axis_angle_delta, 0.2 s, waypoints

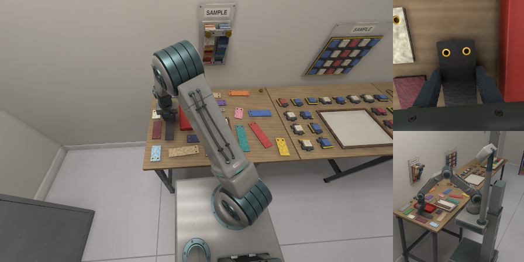R 547 256 26, 10 0 -100, 0 -100 0, 47. Base. Head -5 56. Camera -6 144 694, 56 -5 -83, -9 -100 0

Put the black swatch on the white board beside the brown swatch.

position: -0.2 -0.8 3.5; rotation: -0.02 -1.00 -0.10 0.1; gripper: 3.7
base: 0.0 0.0 0.0
